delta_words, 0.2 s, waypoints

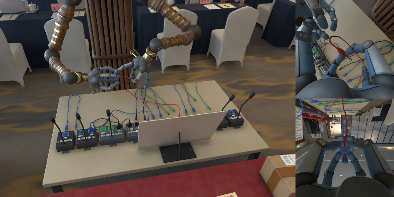R -198 757 1236, 97 12 19, -5 -70 71, 38, tips 0 -29 179, 29 0 179, 0 29 179, -29 0 179. L -107 785 1254, -56 82 -11, -19 0 98, 8, tips 0 14 161, 116 0 177, 0 -13 161, -116 0 177. Base. Camera 965, 0 60 80, 100 0 0

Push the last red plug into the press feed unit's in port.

R right 18 down 8 away 4 open 1t500500500i500500500m500500500r499500500 L right 0 close 8t500485488i500500500m500523480r500500500 B500500500
